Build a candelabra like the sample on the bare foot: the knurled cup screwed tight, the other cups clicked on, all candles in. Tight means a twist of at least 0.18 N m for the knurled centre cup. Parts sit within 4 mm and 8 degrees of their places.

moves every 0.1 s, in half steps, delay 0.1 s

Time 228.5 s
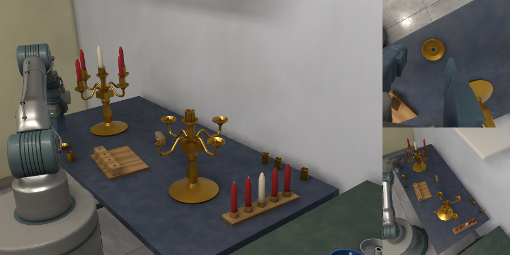C523 R347694715502598517508483598070e365587620

R494538500
R494554502
R496552504
R498542500
R500532496
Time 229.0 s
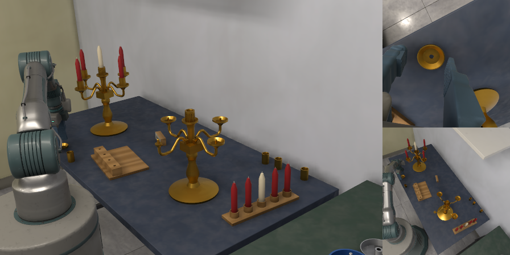C523 R346705715502599517508483598070e364594623

R500514496
R502504494
hold
hold
hold
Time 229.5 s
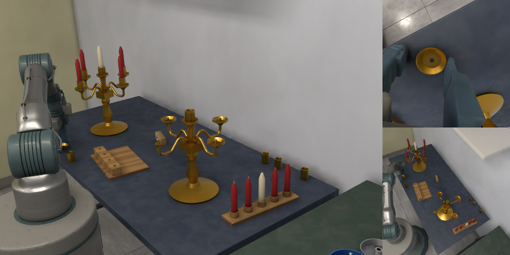C523 R346708715502598517508483598070e364596623

R500496498500500502460
R500496498500500500460
R500496498500500500460
R498498496500500500460
R500498496500500500490
R500498498500500500490
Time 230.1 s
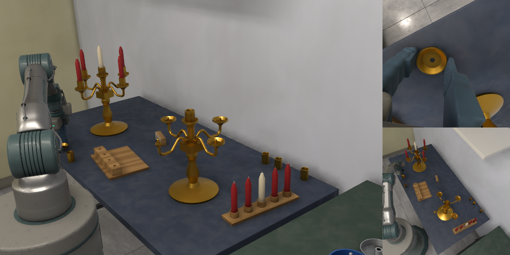C523 R346708715501599517508483598054e364596623

R500498498500500500490
hold
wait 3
R500484498
R500472498
R500462498
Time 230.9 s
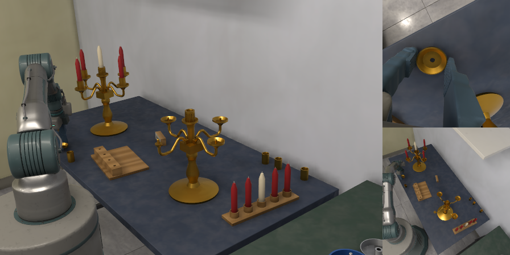C523 R346707715501599517508483598054e364596623

R502468496
R500478498
hold
hold
R500496496
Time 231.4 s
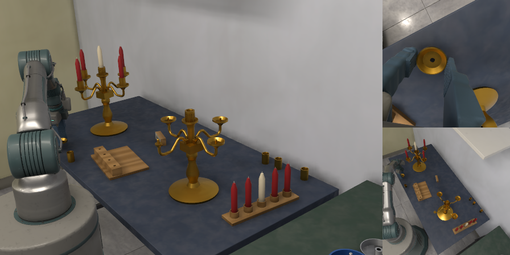C523 R346702715501599517508483598054e364593622

R502492494
R503472488
R508452477
R522436452
R536438423
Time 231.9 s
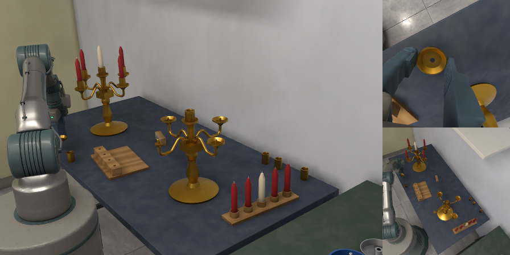C523 R347696712501598517508482598054e365588620

R548442404
R558450395
R566458392498500498500
R570462392
R572462394
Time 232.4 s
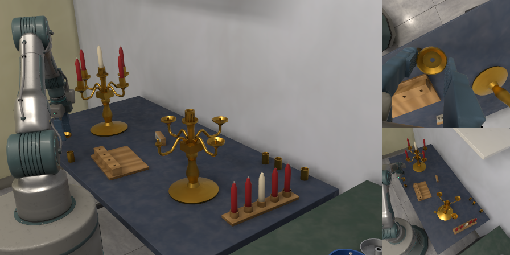C523 R361684688501598518508482598054e372562604

R576462398498500498500
R578462400
R579462402
R581460403498500498500
R585460405498500496500
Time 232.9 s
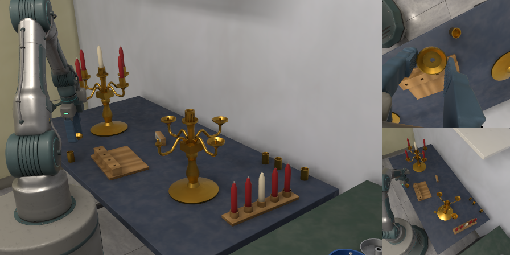C523 R380675663502598519508481598054e382545585

R587460407
R587458409
R590456411500500498500
R590456413
R592456415
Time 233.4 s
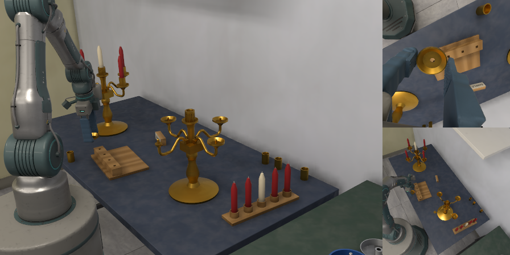C523 R402665640503598519507481598054e390535563

R594456417498500496500
R596454419
R597452421
R599452423498502496500
R601452425
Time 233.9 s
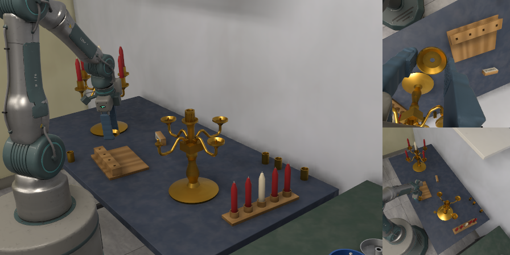C523 R426654620503598519507481598054e392530542

R603452428
R603452432
R605454434
R608454438498500496500
R608460442
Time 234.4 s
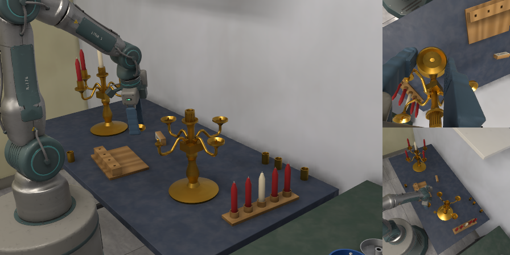C523 R451642603504598519507480598054e390529534

R602468448
R591486457
R574502468
R549518480
R527526490
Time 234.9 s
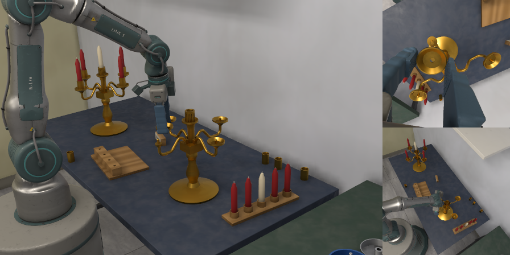C523 R474639592505598519507481598054e397530537

R512518495
hold
hold
hold
hold
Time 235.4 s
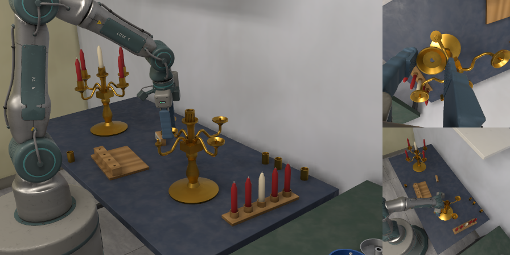C523 R476642591506598518507481598054e401531539

hold
hold
R498498500
R496498502
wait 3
R482500499
R468502500
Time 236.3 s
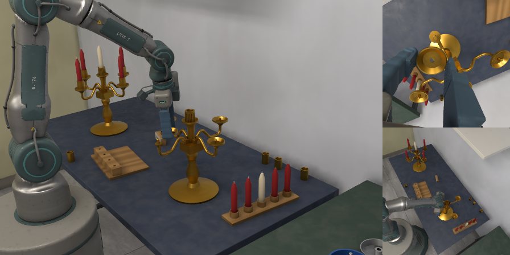C523 R476642591506598518507481598054e401531539

R458504499500500500500
R460504499500500502500
R468508500
R480510500
R490508499500500502500
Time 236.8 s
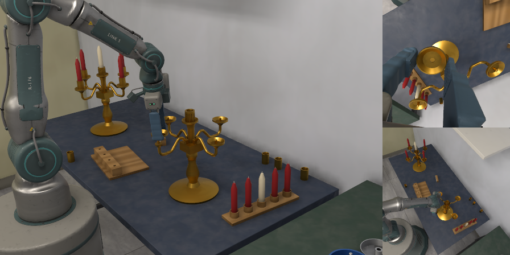C523 R468644592505598518507481598054e396530537

hold
hold
hold
R500500500
R500504500
R498508500
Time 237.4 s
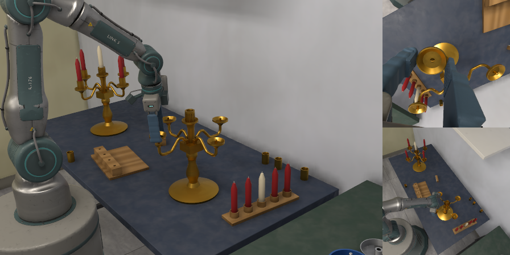C523 R467645592504598519507481598054e396530537

R498510498
R498512498
R498494500500500500500
hold
R498488498
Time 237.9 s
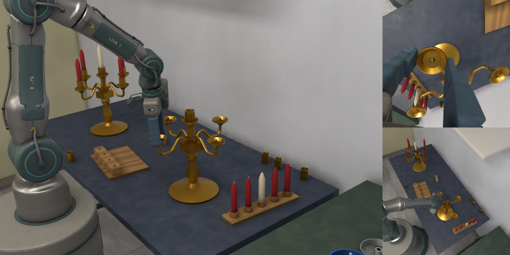C523 R467648592504598518507481598054e398530538

hold
hold
hold
hold
R498504498
R498508498
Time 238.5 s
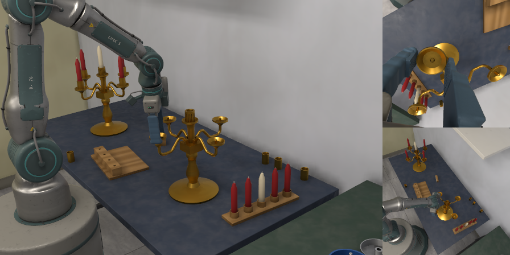C523 R467646592504598518508482598054e397530537

R498510500
R498510500
R498510498
R498510498
R500506498
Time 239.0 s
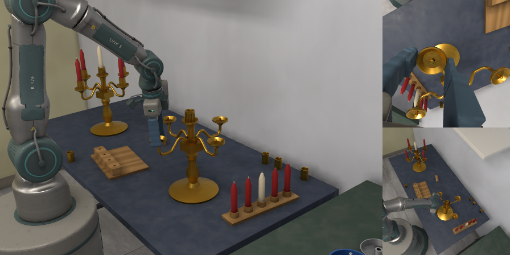C523 R467649592504598518508482598054e399530538

hold
R500500500
hold
R498498498
hold
R498498498
hold
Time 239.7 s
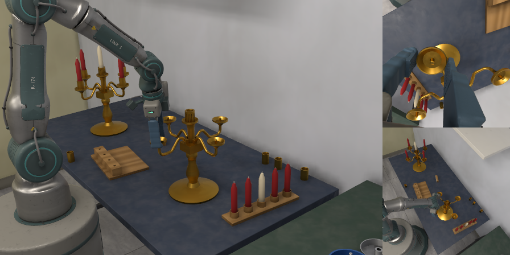C523 R467650592504598518507481598054e399530538

hold
R498498500500500500511
hold
hold
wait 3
R498482502
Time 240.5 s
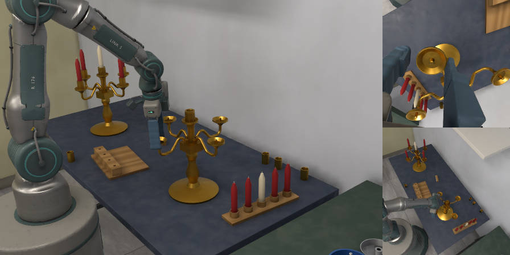C523 R467650592504598518508482598065e399530539

R499464508500498498500
R490448529500492496500
R484446555498484494500
R481458587495468490500
R482478612496456488500
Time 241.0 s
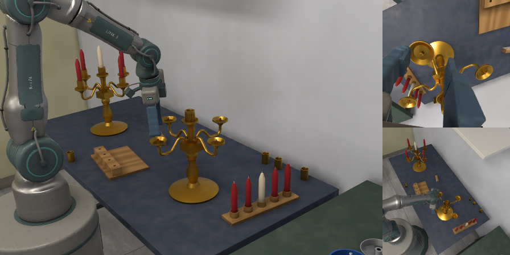C523 R465640600506598517499483599065e395530537

R493492626497446484500
R505498628500440482500
R527500623503436480500
R548500617505436480480
R573500601508434479500
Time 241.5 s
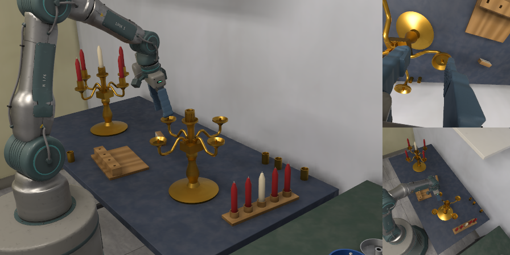C523 R467639631512597519449489586065e404533551

R592500583510434480500
R607496556511436481500
R615494532513440482500
R620492508515444484500
R620492492515446486500
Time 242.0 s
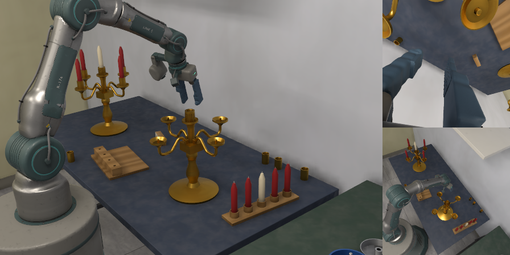C523 R488639648512594532413495549045e419541564

R613490482515452489500
R602492478512460492500
R586492479509472494500
R568492484505482495500
R537494492
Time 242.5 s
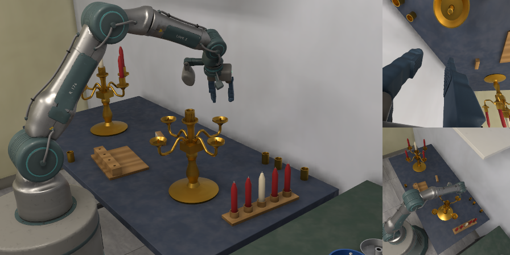C523 R517638644504589546401499510045e437550565

R512496497502498498500
hold
hold
B501499500
B505492500
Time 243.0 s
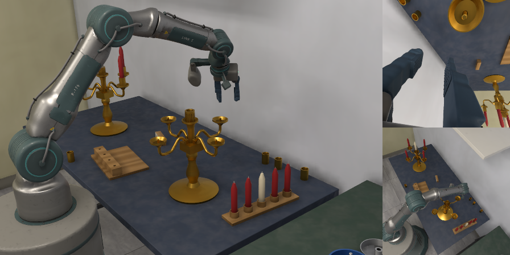C523 R521637644503588547400500508045e441552564

B513479500
B521466500
B526460500
B525462499
B519471499
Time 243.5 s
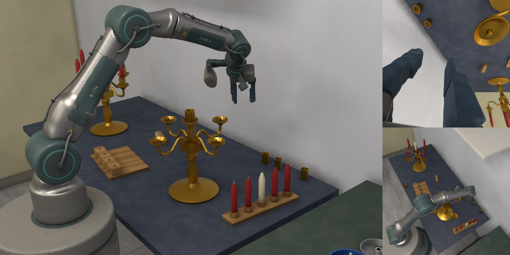C523 R537638639503588547400500508045e454552560

B509485500
hold
hold
hold
hold
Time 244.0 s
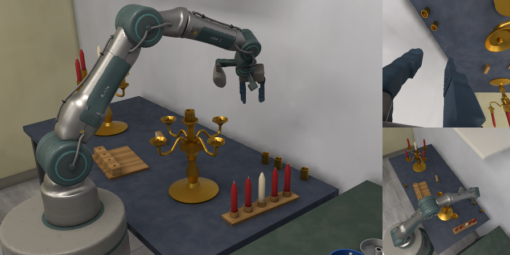C523 R542637637504588547400500508045e462552558

hold
hold
R515512487
R536532475
R559558463
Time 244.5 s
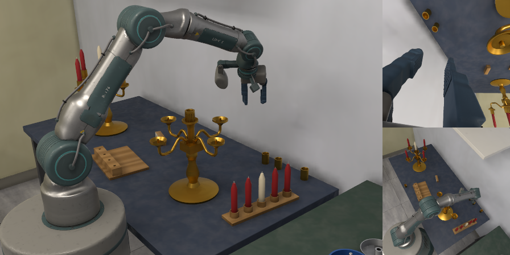C523 R544639635504588547400500508045e463552558

R567572463
R570592471
R563606485
R545616513
R525616534
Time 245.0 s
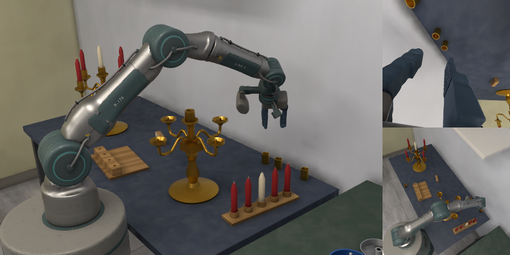C523 R561662629503588547400499508045e478566559

R500606558
R483594569
R471572572
R471554564
R474538550
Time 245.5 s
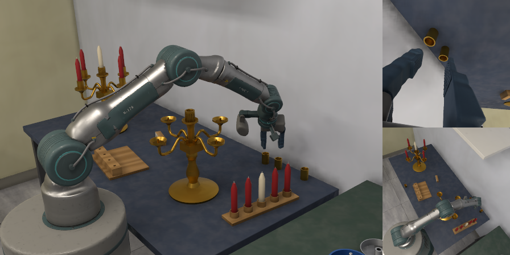C523 R560686644503588547400499508045e486583569

R481530536
R491516519
hold
hold
hold
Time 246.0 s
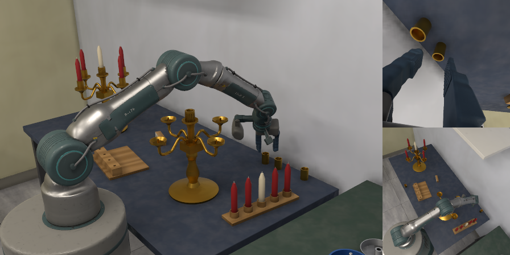C523 R558692650504588547400500508045e485588574

hold
R499514512
R500532524
R500548530
R504548528
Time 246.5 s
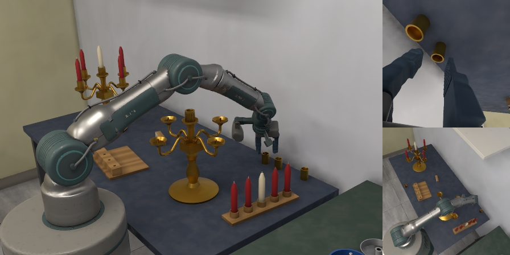C523 R558697653503588547400500508045e486591576

R506540522
R505528516
R503512508
R500502502
hold
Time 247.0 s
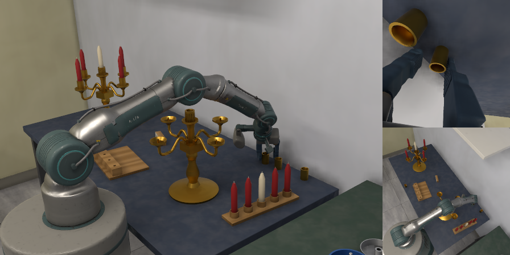C523 R559705658503588547400500508045e488601579

R498498498500500498460
R498498498500500500460
R498496500500500500460
R498496498500500500460
R498496498500500500471
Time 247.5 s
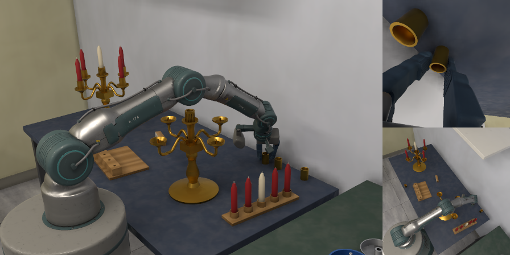C523 R560705658504588547400500508028e488601579

hold
hold
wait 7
R498482498
R498470498
R498462498
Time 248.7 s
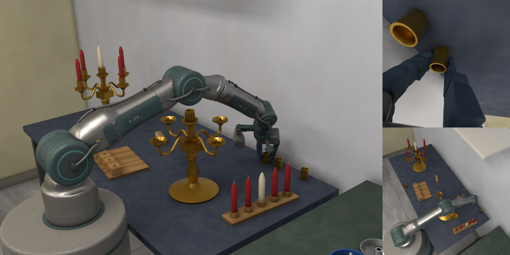C523 R560704658504588547400500508028e488601579

R496468498
R498480498
R498490498
hold
hold
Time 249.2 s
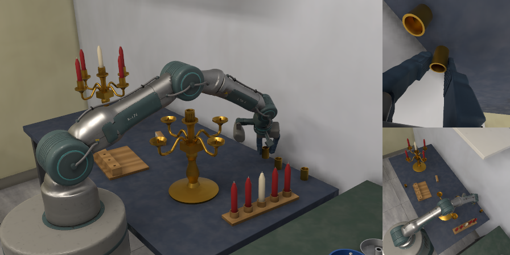C523 R560698657504588547400500508028e487597578

R496472498
R492444497
R485412491
R477398486
R470384480
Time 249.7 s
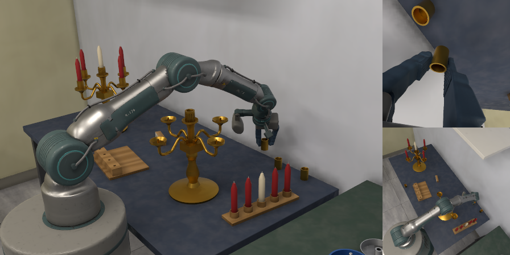C523 R558687656504588547400500508028e485590577

R460380477498500502500
R452382472
R445386466498498504500
R439392461
R432396457498500504500
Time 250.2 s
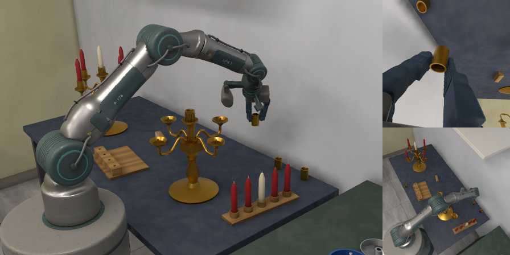C523 R547658650503588547400499508028e473568569

R422404452
R417412449
R415426446498498502500
R417442447
R426472454
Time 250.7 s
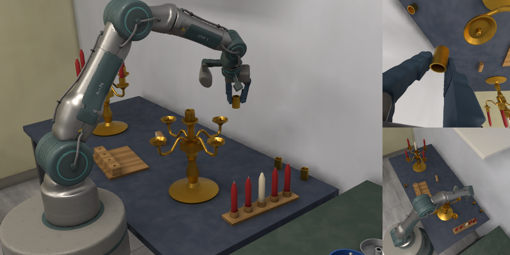C523 R528636637502589546400498508028e455547557

R439500463498500504500
R462524475
R483530488
R493522495
hold
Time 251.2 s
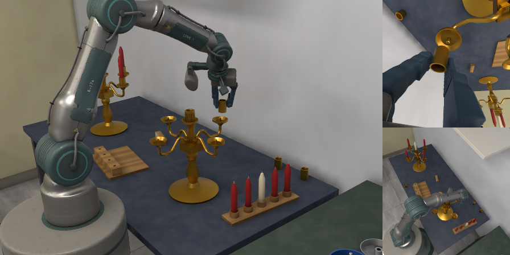C523 R517638631500589546400496508028e446541551

hold
hold
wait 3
R491502493
R485508487498500500500
R487510487
